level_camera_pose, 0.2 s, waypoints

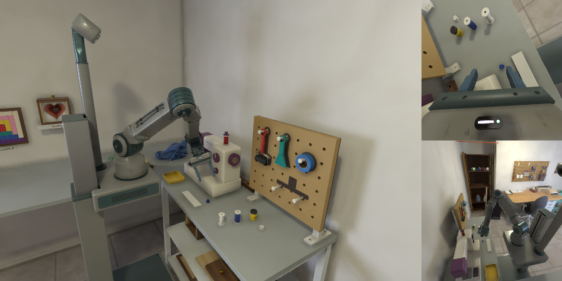R -14 573 1130, 35 87 -34, -94 31 -16, 66. Base. Camera 722, 0 31 95, 100 -1 0
R496643533535587466406531484066 B500500500

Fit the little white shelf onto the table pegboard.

R484651538532584456408516464066
